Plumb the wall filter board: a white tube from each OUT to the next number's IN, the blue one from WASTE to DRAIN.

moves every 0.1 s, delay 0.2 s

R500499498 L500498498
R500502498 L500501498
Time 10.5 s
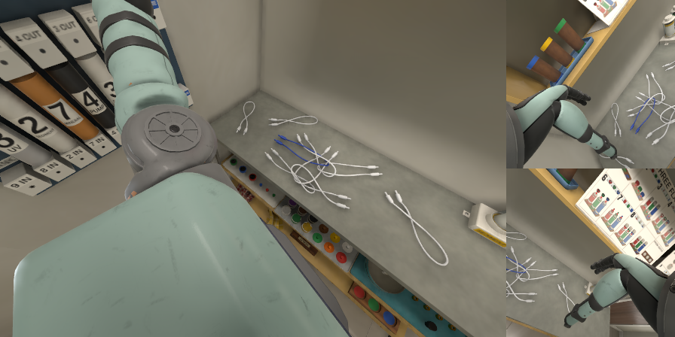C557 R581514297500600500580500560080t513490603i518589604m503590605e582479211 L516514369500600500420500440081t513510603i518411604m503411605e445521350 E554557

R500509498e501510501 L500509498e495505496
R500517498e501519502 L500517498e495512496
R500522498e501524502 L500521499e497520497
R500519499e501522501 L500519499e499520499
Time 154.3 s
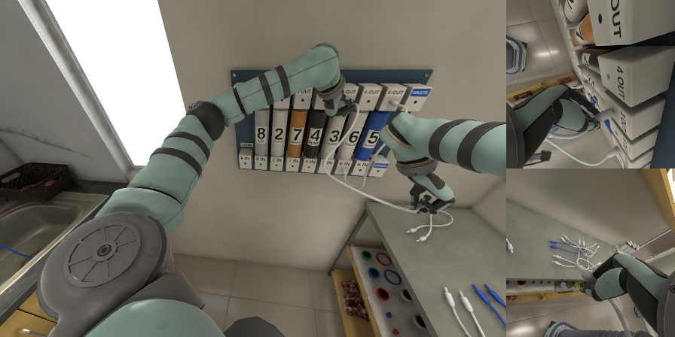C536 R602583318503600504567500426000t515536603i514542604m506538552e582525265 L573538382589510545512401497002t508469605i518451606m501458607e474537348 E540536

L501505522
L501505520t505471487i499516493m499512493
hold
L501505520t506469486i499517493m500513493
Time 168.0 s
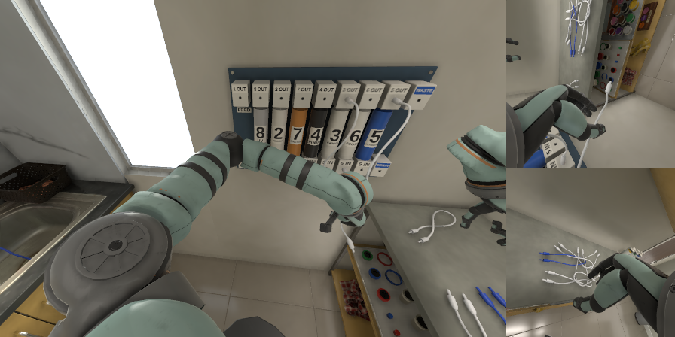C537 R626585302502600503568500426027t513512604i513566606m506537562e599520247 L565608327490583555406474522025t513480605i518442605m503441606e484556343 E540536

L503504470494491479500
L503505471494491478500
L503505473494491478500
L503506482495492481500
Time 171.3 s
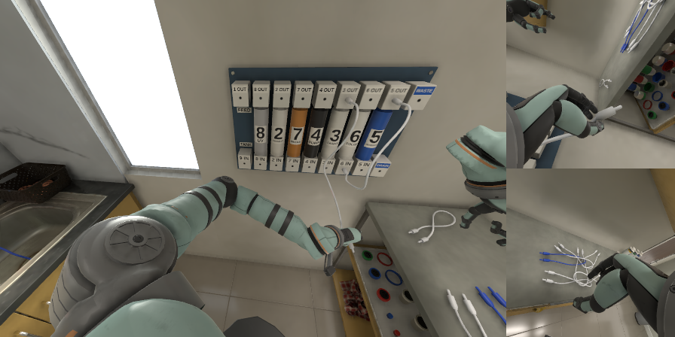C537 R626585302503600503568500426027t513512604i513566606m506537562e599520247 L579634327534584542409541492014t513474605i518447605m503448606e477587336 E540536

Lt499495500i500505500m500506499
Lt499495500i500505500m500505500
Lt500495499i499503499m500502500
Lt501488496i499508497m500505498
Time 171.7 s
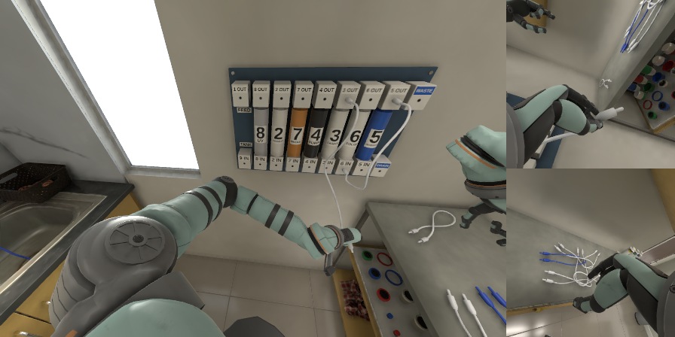C537 R626585302503600503568500426027t513512604i513566606m506537562e599520247 L579634327534584542409541492005t513471605i518451606m503455605e478587336 E540536

Lt502481493i499512495m501507496
Lt502480493i499513496
hold
Li499512495
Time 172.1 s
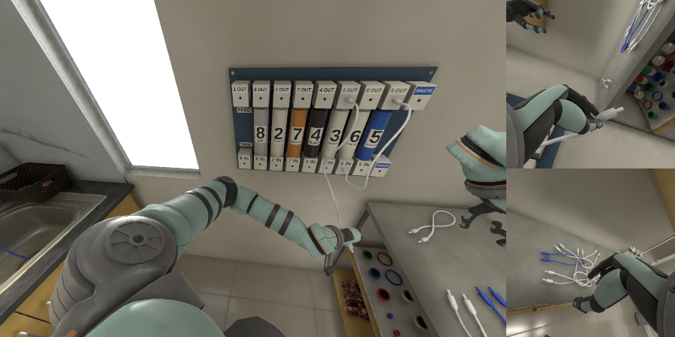C537 R626585302503600503568500426027t513512604i513566606m506537562e599520247 L579634327534584542409541492003t513470605i518453605m504456606e478587336 E540536

Lt502482493i500511495m500507497
Lt501488496i500507497m500505498
Lt501490497i500506498
Lm500504498
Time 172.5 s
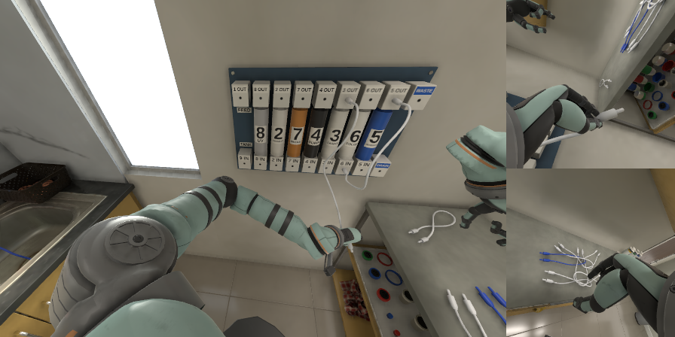C537 R626585302503600503568500426027t513512604i513566606m506537562e599520247 L579634327534584542409541492002t513470605i518454606m504456606e478587336 E540536

Li499506498
L497496502504500501500t501488496i499507497m500505498
L491491508513500504500t501487496i499508497
L487488514521500506500t501486495m500506498e500489505
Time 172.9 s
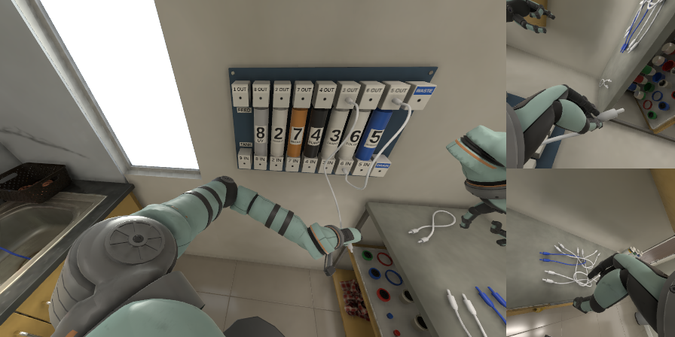C537 R626585302503600503568500426027t513512604i513566606m506537562e599520247 L579634327534584543409540492003t513471605i518453606m504456606e477587336 E540536

L486487516524500507500t501484495i499509497e500488505
L486487515524499507500t501486495i499508497e499491504
L487488514522499506500t501489497i499506498m501504498
L487490513522500506500
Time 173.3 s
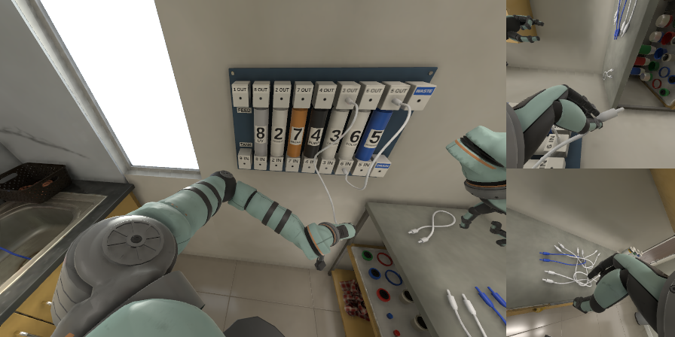C537 R626586302503600503568500426027t513512604i513566606m506537562e599520247 L574629335527569567406533504003t512471605i518454606m503457606e477584338 E540536

L488491512523500506500
L489492512524499505500
L489492511525499504500e501500500
L490493510526500503500e502499500
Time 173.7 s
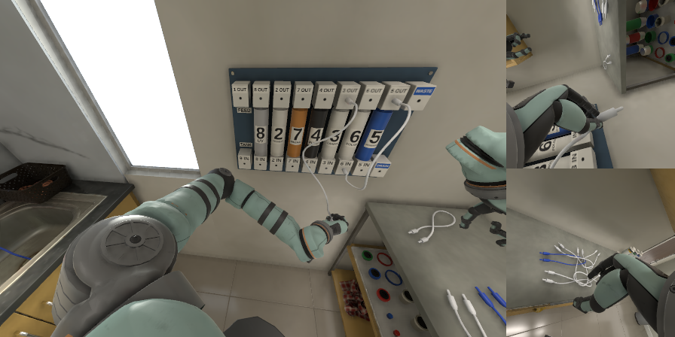C537 R626586302503600503568500426027t513512604i513566606m506537562e599520247 L568624341521544587403521513003t513471605i518454606m504457606e475582339 E540536

L491494510526500502500
L491494510526500502500
L491495509526500502500
L492495508526501502500
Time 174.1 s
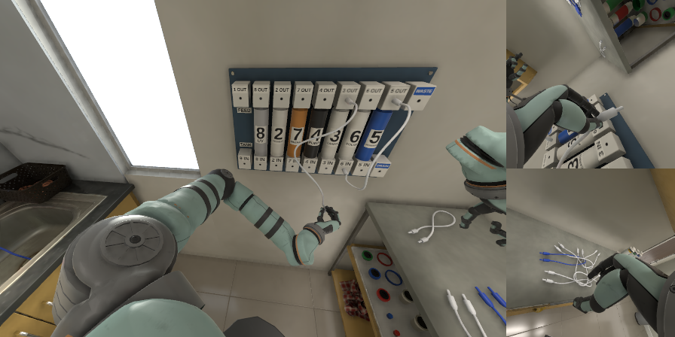C537 R626586302503600503568500426027t513512604i513566606m506537562e599520247 L564621347520508598402510519003t513471605i518454606m504457606e475582339 E540536

L493496508525501502500
L493496509525500502500t501488496i500507497e505500499
L492495509525500502500t501487496i500508497m500505498
L492494509525501501500t501489497i500506498m500504498
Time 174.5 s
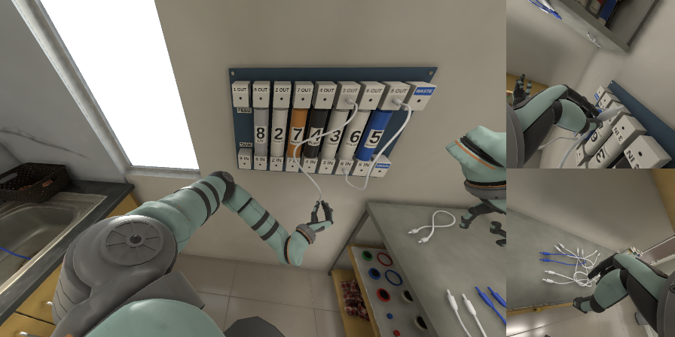C537 R626586302503600503568500426027t513512604i513566606m506537562e599520247 L560618351521470593402499522003t513471605i518454606m504457606e475584338 E540536

L492495510524501501500
L493495510524500502500
L493494511525500502500
L493493513524500501500
